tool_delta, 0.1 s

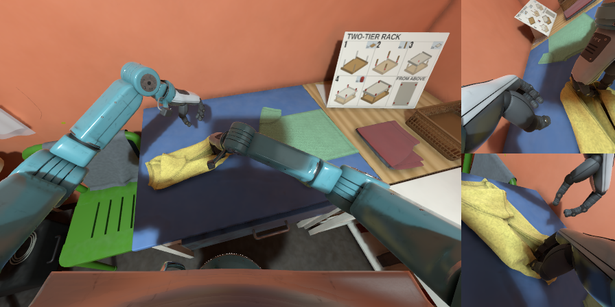R -43 511 349, 0 100 0, -49 0 87, 0, tips 17 43 120, 21 59 124, 4 59 123. L -132 422 444, 0 100 0, -71 0 -70, 30, tips 15 -24 124, 21 -69 125, 4 -69 125. Base. Head 0 55. Camera 1316, 0 82 57, 100 0 0

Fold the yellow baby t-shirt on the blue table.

R500499500500500500499t502520490i499482493m501491497 L500500500500500500501t500500500i500500500m500500500 E500500
